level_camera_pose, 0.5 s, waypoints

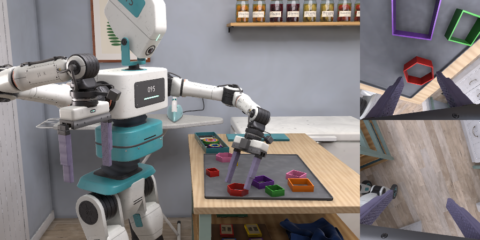R -234 322 931, 0 100 0, -50 0 -87, 128. L 206 515 1320, -34 89 -30, 65 0 -76, 78. Base. Camera 1418, 0 21 98, 100 1 0
R441580483500600500450500413128 L552629580466589470565500424078 B500500500

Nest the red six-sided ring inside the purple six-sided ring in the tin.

R442580483 L552631580466589471565500424063 B501500500
